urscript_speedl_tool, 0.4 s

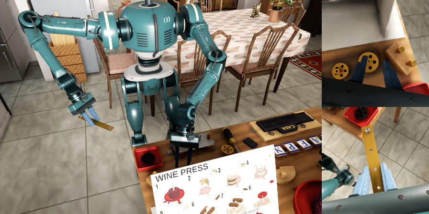R -312 669 759, 45 86 -24, -48 1 -88, 24. L 77 710 545, -8 82 -56, -99 0 13, 34. Base. Camera 816, -1 61 79, 100 1 0

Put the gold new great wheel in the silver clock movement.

speedl(in_tool([0.000, 0.000, 0.000, 0.00, 0.00, 0.00]), a=5) # right
rq_move(253) # right
speedl(in_tool([-0.022, -0.021, 0.052, 0.01, 0.01, -0.02]), a=5) # left
rq_move(177) # left
set_base([0.000, 0.000, 0.000])
